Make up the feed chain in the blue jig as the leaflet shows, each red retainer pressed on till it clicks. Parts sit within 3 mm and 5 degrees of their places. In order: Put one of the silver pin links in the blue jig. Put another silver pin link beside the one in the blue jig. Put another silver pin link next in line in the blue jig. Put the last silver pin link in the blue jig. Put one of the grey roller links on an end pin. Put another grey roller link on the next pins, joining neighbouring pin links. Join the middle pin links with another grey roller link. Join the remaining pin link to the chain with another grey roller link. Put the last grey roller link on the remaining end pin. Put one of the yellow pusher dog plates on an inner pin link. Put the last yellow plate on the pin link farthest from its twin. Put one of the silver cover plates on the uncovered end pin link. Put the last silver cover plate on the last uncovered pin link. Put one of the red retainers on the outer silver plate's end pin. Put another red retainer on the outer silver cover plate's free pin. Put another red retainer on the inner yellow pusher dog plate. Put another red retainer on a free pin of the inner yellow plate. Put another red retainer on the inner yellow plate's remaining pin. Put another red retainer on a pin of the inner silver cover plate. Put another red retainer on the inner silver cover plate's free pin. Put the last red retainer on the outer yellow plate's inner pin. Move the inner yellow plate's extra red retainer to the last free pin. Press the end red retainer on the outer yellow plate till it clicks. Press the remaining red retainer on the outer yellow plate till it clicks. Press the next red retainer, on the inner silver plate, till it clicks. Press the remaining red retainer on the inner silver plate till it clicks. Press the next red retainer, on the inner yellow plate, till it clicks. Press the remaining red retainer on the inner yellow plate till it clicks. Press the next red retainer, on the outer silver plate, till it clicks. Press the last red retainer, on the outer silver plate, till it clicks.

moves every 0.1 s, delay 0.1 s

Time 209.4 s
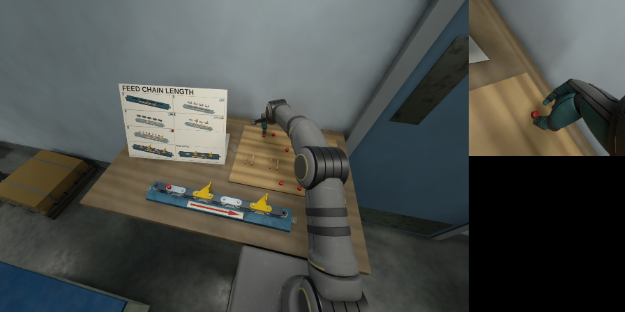C551 R534647410500600499498501600016t512520605i513559606m505536562e546581308 E513550

R502504503
hold
hold
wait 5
R500499499
hold
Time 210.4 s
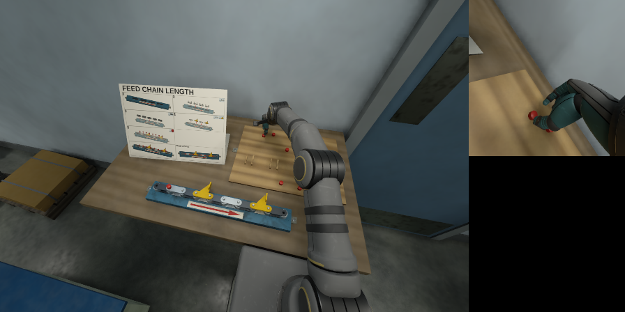C550 R536650412500600500496500600016t512520605i513559606m505536562e547585310 E513550

hold
hold
R501503498
R501506497
R501510497
R501512497
